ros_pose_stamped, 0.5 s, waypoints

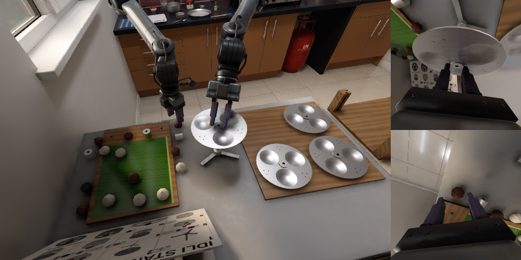R 174 -142 54, 0 0 -100, 87 50 0, 54. L 362 -16 168, 56 -31 -77, 49 87 0, 29. Base. Camera 755 -148 587, -67 10 -74, 20 98 -5
right_pose: {position: {x: 0.1738, y: -0.1417, z: 0.0542}, orientation: {x: -0.501, y: -0.865, z: 0.000, w: 0.001}}
right_gripper: {position: 0.0540}
left_pose: {position: {x: 0.3620, y: -0.0157, z: 0.1682}, orientation: {x: 0.236, y: 0.910, z: -0.086, w: 0.329}}
left_gripper: {position: 0.0290}
base: {forward: 0.0000, left: 0.0000, turn_left: 0.000}

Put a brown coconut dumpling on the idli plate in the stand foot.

right_pose: {position: {x: 0.1741, y: -0.1419, z: 0.0543}, orientation: {x: -0.501, y: -0.865, z: 0.000, w: 0.001}}
left_pose: {position: {x: 0.3611, y: -0.0170, z: 0.1596}, orientation: {x: 0.236, y: 0.910, z: -0.086, w: 0.329}}
left_gripper: {position: 0.0162}
base: {forward: 0.0001, left: -0.0001, turn_left: 0.000}
